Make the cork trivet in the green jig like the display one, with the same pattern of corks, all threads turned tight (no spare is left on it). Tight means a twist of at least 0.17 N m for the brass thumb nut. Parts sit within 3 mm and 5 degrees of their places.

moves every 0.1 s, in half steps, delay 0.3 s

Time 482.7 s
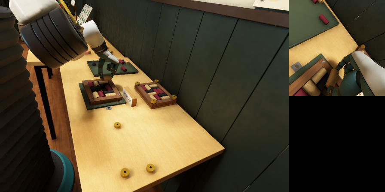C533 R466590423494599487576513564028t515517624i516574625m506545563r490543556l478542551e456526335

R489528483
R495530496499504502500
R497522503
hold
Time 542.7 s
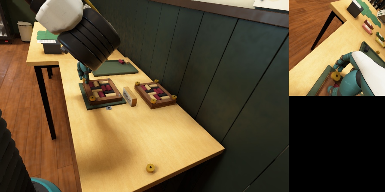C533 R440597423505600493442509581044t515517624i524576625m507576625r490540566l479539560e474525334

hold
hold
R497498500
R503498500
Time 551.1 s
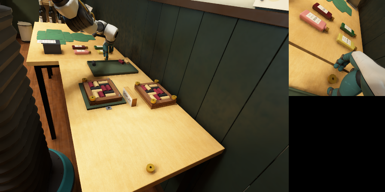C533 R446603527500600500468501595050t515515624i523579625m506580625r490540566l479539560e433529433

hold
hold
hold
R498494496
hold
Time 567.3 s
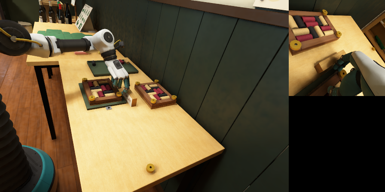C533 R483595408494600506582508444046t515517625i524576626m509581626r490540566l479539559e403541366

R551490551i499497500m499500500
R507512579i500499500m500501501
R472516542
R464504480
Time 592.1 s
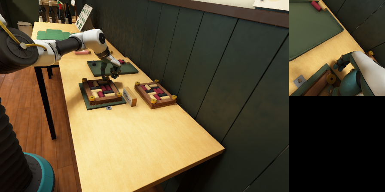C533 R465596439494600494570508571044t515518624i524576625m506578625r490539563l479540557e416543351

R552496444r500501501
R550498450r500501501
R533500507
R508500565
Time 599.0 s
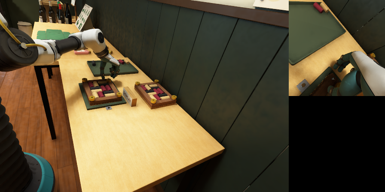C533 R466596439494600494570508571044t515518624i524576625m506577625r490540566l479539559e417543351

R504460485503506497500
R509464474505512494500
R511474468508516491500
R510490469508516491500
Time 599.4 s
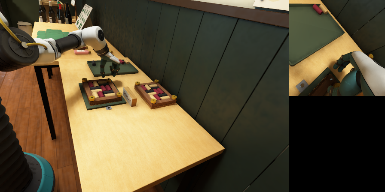C533 R466592438495600494571507570044t515518624i524576625m506577625r490540566l479539559e418542349

R505496478
R502498491501504498500
hold
hold
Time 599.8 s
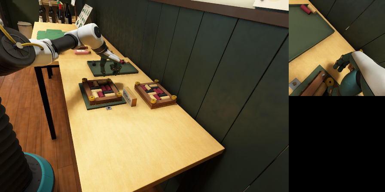C533 R469589432500600499577500563044t515518624i524576625m506577625r490540566l479539559e420541342

hold
R493508496501500498500t500505500i500495500m500495500
R490520494
R490530494i500495500m500495500
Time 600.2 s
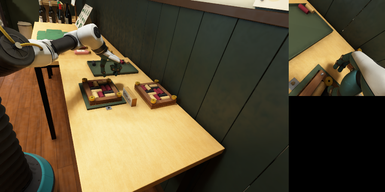C533 R469589432500600499578500563044t515518624i524576625m506577625r490540566l479539559e420541341

R496528499t500504500i500495500m500495500
R499522502i500495500m500495500
R499514502t500503500i500495500m500495500
Rt500504500i500494500m500495500
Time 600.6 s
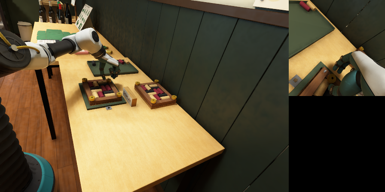C533 R468595431500600500578500563033t515523624i524570625m506571625r490540566l479539559e417543341

Rt500504500i500495500m500495500
Rt500504500i500494500m500495500
Rt500504500i500494500m500495500
Rt500505500i500499500m500500499
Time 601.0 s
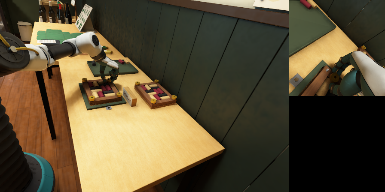C533 R468597431500600500578500563023t515526624i524564626m506564625r490540566l479539559e416543342

R497494500t500503499i499497499m500498499
R497476500500496500500t501507498i499496498m500496498r500500498l500500499
R497456503500488500500t501511497i499493498m500493498r500500497l501500497
R496456507500464500500
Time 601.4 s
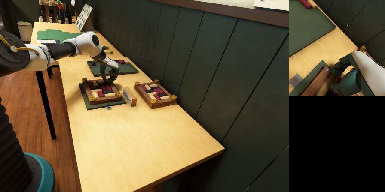C533 R468597431500600500578500563019t515528625i524562626m506563625r490540566l479539559e417543342

R495472509500440500500t501512497i499493498r500500497
R497486510500428500500r500500497l501500498
R495492512500430500500l500500498
R495494512502436501500r500500497l500500498
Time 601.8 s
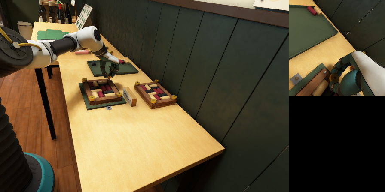C533 R468590432500600500562500578017t515529624i524561626m506561625r490540563l479539556e423539338

R495496512502442501500t502512497l500500498
R497496510500446500500r500501497l500501498
R497496510500448500500
R496496507500446500500
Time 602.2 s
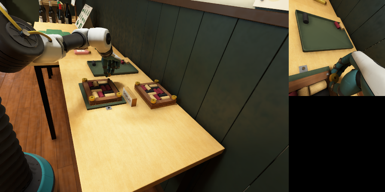C533 R467590434500600500526500596017t515529624i524560626m506561625r490540560l479539554e430534337

R496496507500444500500r499501498l500501498
R496496507500442500500
R495496509500442500500
R494496510500440500500r500502499l500501500
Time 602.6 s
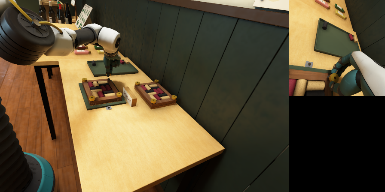C533 R467590436500600500485500599017t515529624i524561626m506561625r490541557l479541552e436529342

R494496510500444500500
R496496507500462500500
hold
hold
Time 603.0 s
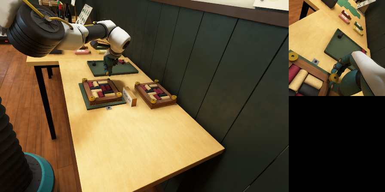C533 R466590438500600500448500586017t515529624i524561626m506561625r490543556l478542551e437528353

R497496497500500500500
hold
hold
R498506499
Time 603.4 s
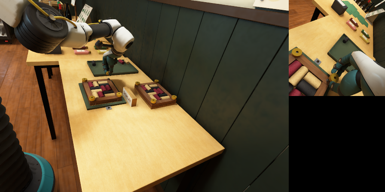C533 R466590438500600500442500582017t515529624i524561626m506561625r490543556l478542551e437528356

R496518499
R496520499
R497516500
R498508499
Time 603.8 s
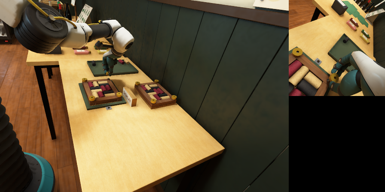C533 R466592438500600500442500582017t515529624i524561626m506561625r490543556l478542551e436528357

R498504499
R498502499
R498504499
R496502499
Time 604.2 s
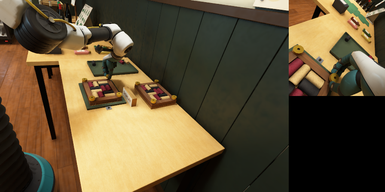C533 R466595438500600500442500582017t515529624i524561626m506561625r490543556l478542551e435529358

R497502500500506500500
R498500499498534499500
R498498499498564499500
R498498499501584498500
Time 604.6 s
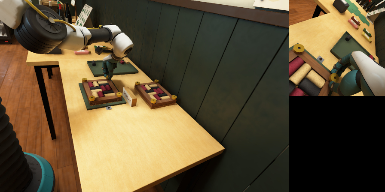C533 R466596438500600500443500582017t515529624i524561626m506561625r490543556l478542551e435529359

R498498499501586498500
R498498499501586498500
R498498499501586498500
R500498500501588498500
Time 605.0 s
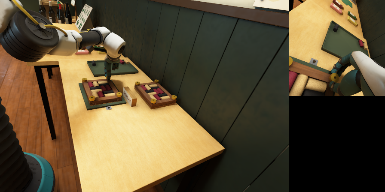C533 R466596438500600499488501599017t515529624i525561626m506561625r490543556l478542551e432533347

R500498500501590498500
R498498499501592498500
R498498499501566498500
R500498500500534500500
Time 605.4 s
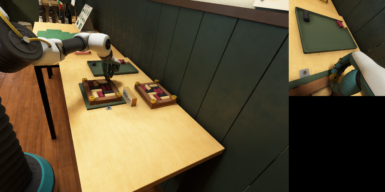C533 R466596438500600500539500592017t515529624i525561626m506561625r490543556l478542551e425538343

R500498500
hold
hold
R498494499
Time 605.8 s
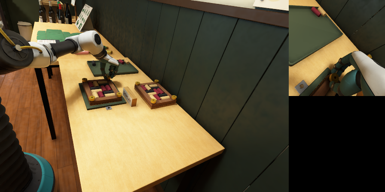C533 R466596438500600500570500571017t515529624i525561626m506561625r490543556l478542551e416544347

R498492499
hold
hold
R497494500493500505500t501506499i499496499m500497499
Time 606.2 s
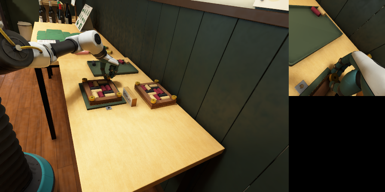C533 R466596438500600500570500571017t515529624i525561626m506561625r490543556l478542551e416544347

R492494501488500511500t500501500i500500501m500499500
R459494502488500511500t500498500i500502500m500502500
R432494500t500495499i500504499m500503499
R458496485t500489500i500512499m500507498r500499502l500499501
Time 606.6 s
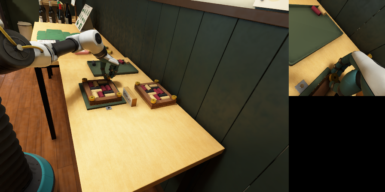C533 R466596438497600496570505571019t515529624i525562626m507563626r490543556l478542551e417543349

R508500462t500490500i499514499m500503496r500497503l501498505
R545498444i499510500m499505497r500499505l500499503
R549502442m498500498r500499503l501499505
R536504501m499499500r500500502l501499504
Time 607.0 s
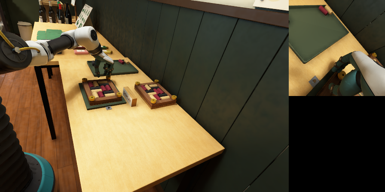C533 R460594437495600494570508571040t515520624i525573626m508578626r490542558l478541553e415544347

R511502561m500498501r500501504
R456496568m500498501r500500504l500499502
R419494528l500500502
R452494483l500500501
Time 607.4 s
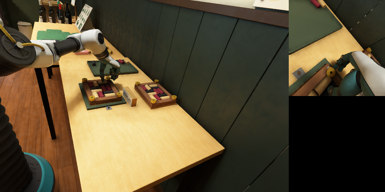C533 R468596435494600494570509571045t515518624i524577626m506578625r490541562l479539558e419542348

R513496459r500499501
R552496444r500499501
R550498450
R533500507
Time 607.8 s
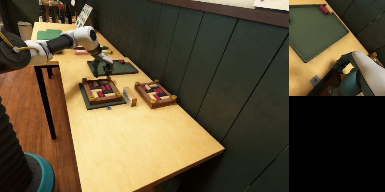C533 R460595436494600494570509571044t515517624i524577626m506577625r490541565l478539559e415544347

R508500565
R457496566
R420494524
R453494481
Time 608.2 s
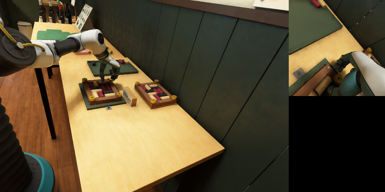C533 R468596435494600494570509571044t515517624i524577626m506576625r490540566l479539559e419542348

R515496460
R551496446
R548498452
R530500507
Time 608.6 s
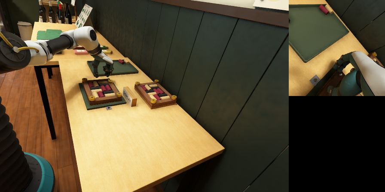C533 R459595437494600493570509571044t515517624i524577626m506576625r490540566l479539559e412545349

R508502565
R457498566
R421494525
R453494481
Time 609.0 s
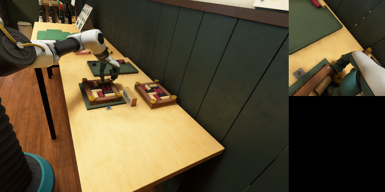C533 R468596435494600494570509571044t515517624i524577626m506576625r490540566l479539559e419542348

R515494460
R551496446
R550498450
R532500506
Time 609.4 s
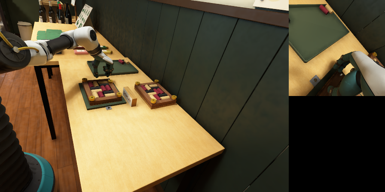C533 R459595437494600493570509571044t515517624i524577626m506576625r490540566l479539559e412545349

R508500565
R457498566
R421494525
R453494481
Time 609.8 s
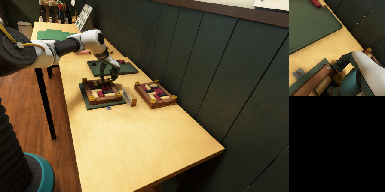C533 R468596433494600494570509571044t515517624i524577626m506576625r490540566l479539559e421541342

R513494459
R549498445
R548498452
R532500509
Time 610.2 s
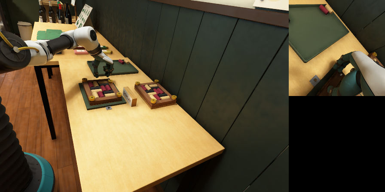C533 R460595436494600494570509571044t515517624i524577626m506577625r490540566l479539559e415544347

R508500565
R457498566
R421494525
R453494481
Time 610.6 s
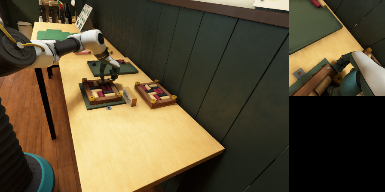C533 R468596433494600494570509571044t515517624i524577626m506576625r490540566l479539559e420541343

R513494459
R552496444
R550498450
R530500507
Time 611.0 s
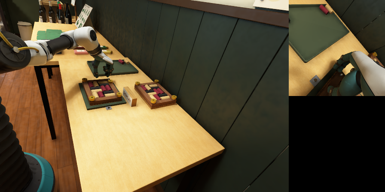C533 R459595437494600493570509571044t515517624i524577626m506576625r490540566l479539559e412545349

R507502566
R456498568
R421494525
R454494480
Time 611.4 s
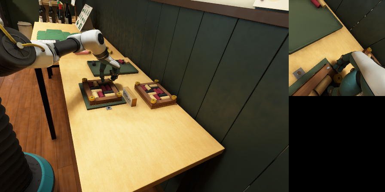C533 R468596435494600494570509571044t515517624i524577626m506576625r490540566l479539559e419542348

R513494459
R551496446
R548498452
R532500506
